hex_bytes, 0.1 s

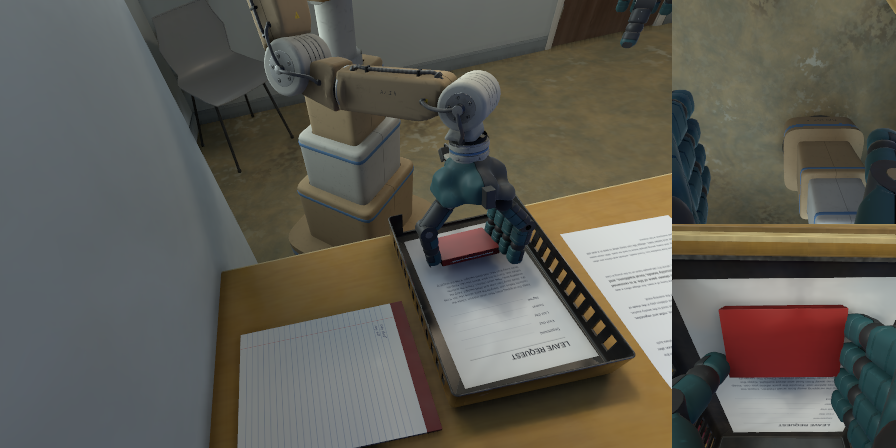R 168 554 422, 5 96 -27, 99 -1 16, 105, tips 0 -67 180, 43 64 184, 14 64 184, -14 64 184, -43 64 184. L 614 375 866, 0 100 0, -58 0 -81, 156, tips 0 97 180, 43 -93 183, 14 -93 183, -14 -93 183, -43 -93 183. Camera 598, -11 73 67, 99 14 0

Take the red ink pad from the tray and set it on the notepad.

80F8027DD80371B8016CE8008008008008008008008008008008008008008008008037FE803800800800000800800800800800800800800800800800800800800800
